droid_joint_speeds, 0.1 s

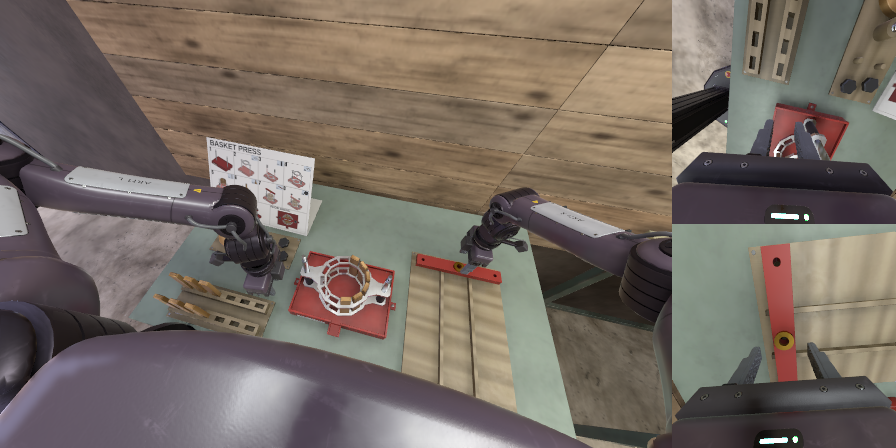R joints 76 29 -115 51 -57 9 27, 576 -293 85, 0 0 -100, -100 0 0, 66. L joints 95 64 -125 130 -64 -17 70, 310 239 188, 0 -1 -100, 99 14 0, 30. Torso joints 854. Base. Camera 127 19 790, 56 15 -82, 26 -97 0

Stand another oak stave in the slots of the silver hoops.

[0.01, 0.00, 0.00, 0.00, -0.01, 0.01, 0.00, 0.40, 0.09, 0.91, -0.10, -0.08, -0.02, -0.02, -1.13, 0.73, -0.004, 0.000, 0.000, 0.00]
